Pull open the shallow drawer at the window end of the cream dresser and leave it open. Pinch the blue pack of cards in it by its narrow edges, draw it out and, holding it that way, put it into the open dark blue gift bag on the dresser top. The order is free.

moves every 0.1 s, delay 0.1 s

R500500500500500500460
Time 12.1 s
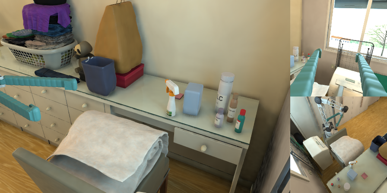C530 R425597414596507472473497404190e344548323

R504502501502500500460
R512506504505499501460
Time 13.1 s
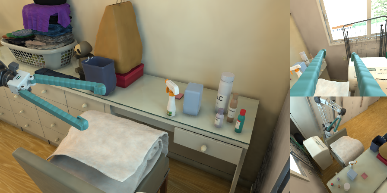C530 R456614424595528483473537411133e339548320

R539521514517498506460
R538521513517498506460
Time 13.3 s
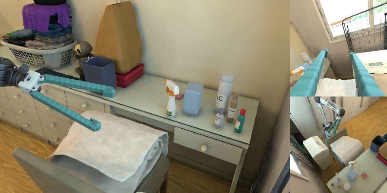C530 R465619427593534487471547416115e337548321

R538522514517499506460
R538521513517499507464
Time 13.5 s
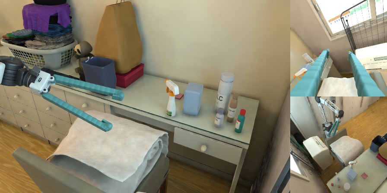C530 R475624430591541492468557425093e335548322

R539522515517500507500
R540521514517501507500
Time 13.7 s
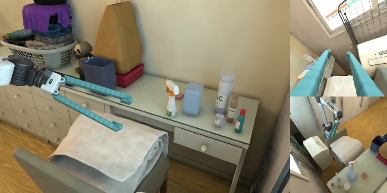C530 R482628432589545495465563431079e335548325

R540523515517501507500
R541522514517502508500
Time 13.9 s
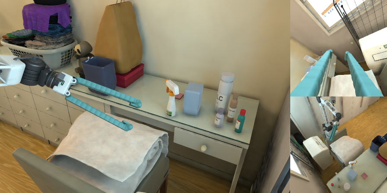C530 R491633435587550499460569439070e335548329

R542523515517502508500
R543523515517503508500
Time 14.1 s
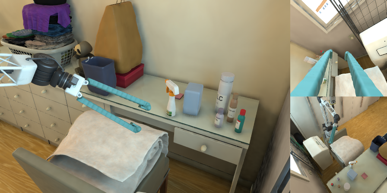C530 R500638439583556504454573449070e338547334

R543523514517504509500
R543524515516505509500
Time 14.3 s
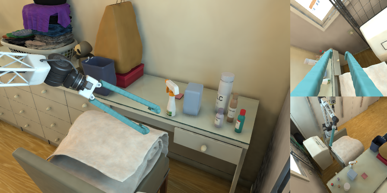C530 R509643441579561509447575460070e342547340

R542524515516505509500
R541525516515505509500
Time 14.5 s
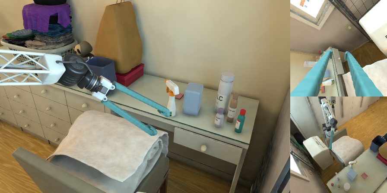C530 R518648445575565513440574471070e348547346

R542524516515506510500
R542526516515506510500
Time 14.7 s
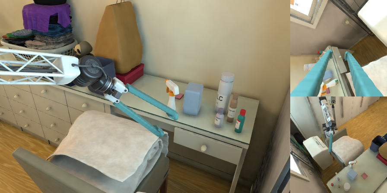C530 R527653448570570517433572482070e357548352

R541526516514506510500
R539527516514507510500
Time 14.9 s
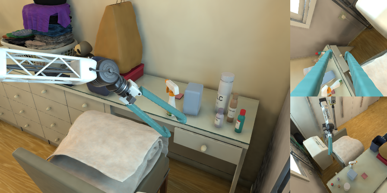C530 R536659451565573521426567492070e366550357

R539528517513508511500
R538528516513508511500
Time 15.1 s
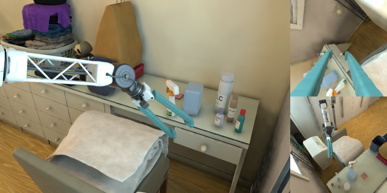C530 R544665455559577524421561503070e377552362

R538530517512507512500
R536531517512508512500
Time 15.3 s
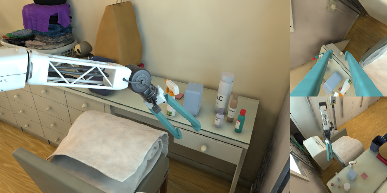C530 R552671458553580528415552513070e388556367

R535532519512508512500
R532533519511508512500
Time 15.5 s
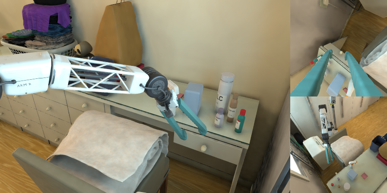C530 R560678462547582532412542523070e400560371

R531535519510508512500
R529537521510509513500
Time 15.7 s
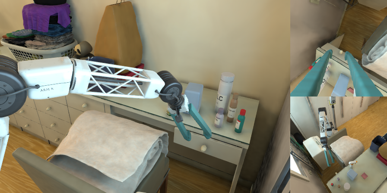C530 R567686466541584535410531531070e412566374

R526537521510509513500
R522538521509509513500
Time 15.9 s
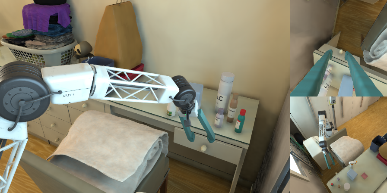C530 R573694471534586538410519539070e424572378

R517536519508508512500
R512531515506506510500
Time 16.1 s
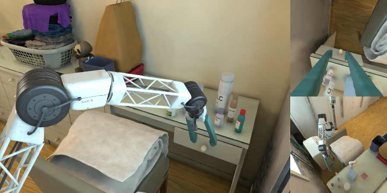C530 R577702475528587540411508545070e433579381

R507521511505505506500
R503510506503503503500
